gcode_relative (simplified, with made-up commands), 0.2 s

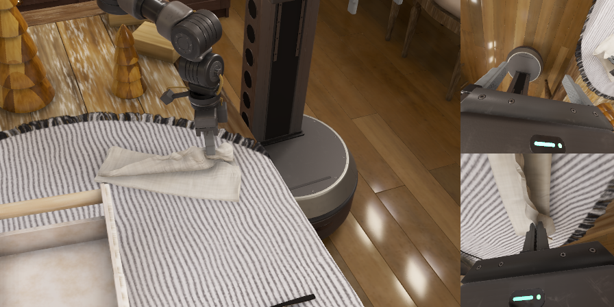R 478 -492 75, 15 5 -99, -91 39 -11, 2. L 448 -90 352, 0 0 -100, 0 -100 0, 110. Camera 1446 -900 1037, -66 31 -68, 40 92 3

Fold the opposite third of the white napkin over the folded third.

T1 G91 G1 X30.3 Y-7.1 Z-19.3 A2.9 B6.8 C-4.9 S0.0
